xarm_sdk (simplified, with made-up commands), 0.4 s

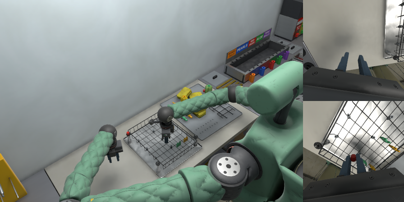R 608 85 945, 1 0 -100, 77 -64 1, 17. L 651 414 997, 0 0 -100, -41 -91 -1, 30. Base. Camera -216 740 2171, 62 -43 -66, -61 -79 -6
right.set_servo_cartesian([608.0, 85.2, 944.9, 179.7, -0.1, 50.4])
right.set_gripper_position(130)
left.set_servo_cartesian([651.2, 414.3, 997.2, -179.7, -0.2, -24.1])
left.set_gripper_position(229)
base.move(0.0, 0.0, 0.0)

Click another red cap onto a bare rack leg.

right.set_servo_cartesian([559.2, 176.4, 940.9, 179.9, -0.1, 46.7])
right.set_gripper_position(0)
left.set_servo_cartesian([651.2, 414.5, 997.2, -179.7, -0.2, -24.1])
